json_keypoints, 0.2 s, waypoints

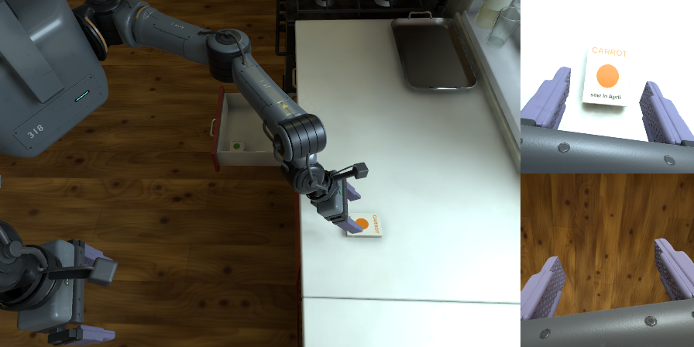R 554 -222 1162, 9 14 -99, 76 -65 -3, 94. L 771 233 930, 54 32 -78, 51 -86 0, 74. Camera 827 -167 1675, -34 41 -84, 81 59 -4
{"right": {"points": [544.0, -238.1, 1280.1, 511.1, -184.4, 1163.2, 597.5, -258.7, 1160.3]}, "left": {"points": [706.5, 194.6, 1024.0, 794.9, 192.5, 930.3, 747.3, 273.4, 930.6]}}

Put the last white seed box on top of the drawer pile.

{"right": {"points": [543.9, -238.3, 1280.1, 511.0, -184.3, 1163.3, 597.4, -258.6, 1160.2]}, "left": {"points": [724.2, 197.6, 1004.0, 813.5, 200.0, 911.2, 762.4, 278.7, 911.4]}}
